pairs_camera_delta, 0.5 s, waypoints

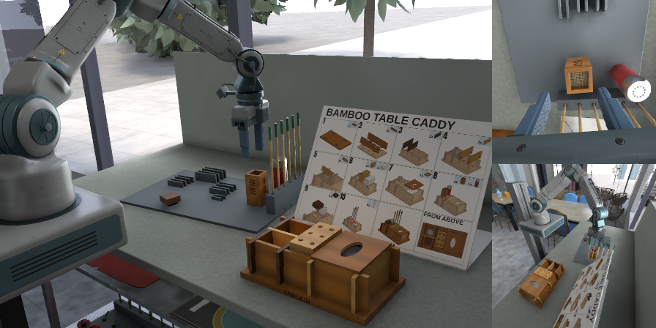R 17 -38 1315, 6 95 31, 52 -30 80, 58. Base. Camera 1345, -7 -95 -32

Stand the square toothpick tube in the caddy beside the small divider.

position x=+10 y=+63 z=+28 rotation rx=+0.1 ry=-0.2 rz=-0.7 | base forward=+0 left=+0 turn_left=+0.0
